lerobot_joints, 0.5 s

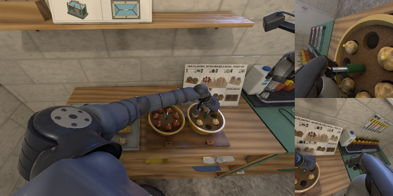R joints 98 20 -70 97 -116 102 -111, 553 -27 462, 0 0 -100, 100 0 0, 96, tips 15 -12 123, 21 106 124, 4 106 125, -13 107 122, -28 104 102. L joints 50 17 -49 65 -132 52 130, 694 92 105, 42 22 -88, -32 94 8, 24, tips 15 -19 125, 15 -73 125, 7 -45 63, -10 -42 56, -22 -41 51. Torso joints 847. Base. Head 43 47. Camera 108 54 698, 49 46 -73, 68 -73 0
{"right_j1.pos": 98.1, "right_j2.pos": 20.2, "right_j3.pos": -69.6, "right_j4.pos": 97.2, "right_j5.pos": -116.2, "right_j6.pos": 101.8, "right_j7.pos": -110.7, "right_grip.pos": 100, "right_thumb_x.pos": 15.0, "right_thumb_y.pos": -12.0, "right_thumb_z.pos": 123.1, "right_index_x.pos": 21.1, "right_index_y.pos": 105.6, "right_index_z.pos": 124.2, "right_middle_x.pos": 4.0, "right_middle_y.pos": 106.2, "right_middle_z.pos": 125.3, "right_ring_x.pos": -12.5, "right_ring_y.pos": 106.7, "right_ring_z.pos": 121.6, "right_little_x.pos": -28.1, "right_little_y.pos": 104.3, "right_little_z.pos": 102.2, "left_j1.pos": 49.5, "left_j2.pos": 16.7, "left_j3.pos": -49.4, "left_j4.pos": 64.7, "left_j5.pos": -132.1, "left_j6.pos": 52.3, "left_j7.pos": 129.6, "left_grip.pos": 25, "left_thumb_x.pos": 14.8, "left_thumb_y.pos": -19.4, "left_thumb_z.pos": 124.5, "left_index_x.pos": 14.5, "left_index_y.pos": -72.9, "left_index_z.pos": 125.3, "left_middle_x.pos": 6.5, "left_middle_y.pos": -44.6, "left_middle_z.pos": 63.4, "left_ring_x.pos": -10.4, "left_ring_y.pos": -41.9, "left_ring_z.pos": 56.1, "left_little_x.pos": -21.7, "left_little_y.pos": -41.1, "left_little_z.pos": 51.5, "t1.pos": 847.4, "forward.pos": 0.0, "left.pos": 0.0, "turn_left.pos": 0.0, "pan.pos": 43.1, "tilt.pos": 47.3}

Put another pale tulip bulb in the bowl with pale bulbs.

{"right_j1.pos": 98.1, "right_j2.pos": 20.1, "right_j3.pos": -69.6, "right_j4.pos": 97.3, "right_j5.pos": -116.2, "right_j6.pos": 101.9, "right_j7.pos": -110.6, "right_grip.pos": 100, "right_thumb_x.pos": 14.9, "right_thumb_y.pos": -11.9, "right_thumb_z.pos": 123.1, "right_index_x.pos": 21.1, "right_index_y.pos": 105.6, "right_index_z.pos": 124.3, "right_middle_x.pos": 3.9, "right_middle_y.pos": 106.2, "right_middle_z.pos": 125.3, "right_ring_x.pos": -12.6, "right_ring_y.pos": 106.7, "right_ring_z.pos": 121.6, "right_little_x.pos": -28.2, "right_little_y.pos": 104.3, "right_little_z.pos": 102.2, "left_j1.pos": 47.2, "left_j2.pos": 22.8, "left_j3.pos": -45.3, "left_j4.pos": 81.1, "left_j5.pos": -136.8, "left_j6.pos": 59.3, "left_j7.pos": 144.8, "left_grip.pos": 25, "left_thumb_x.pos": 14.9, "left_thumb_y.pos": -19.5, "left_thumb_z.pos": 124.5, "left_index_x.pos": 14.6, "left_index_y.pos": -73.8, "left_index_z.pos": 125.4, "left_middle_x.pos": 6.5, "left_middle_y.pos": -43.2, "left_middle_z.pos": 71.4, "left_ring_x.pos": -10.4, "left_ring_y.pos": -40.9, "left_ring_z.pos": 62.1, "left_little_x.pos": -21.7, "left_little_y.pos": -40.1, "left_little_z.pos": 55.5, "t1.pos": 847.3, "forward.pos": 0.0, "left.pos": 0.1, "turn_left.pos": 0.0, "pan.pos": 43.1, "tilt.pos": 47.3}
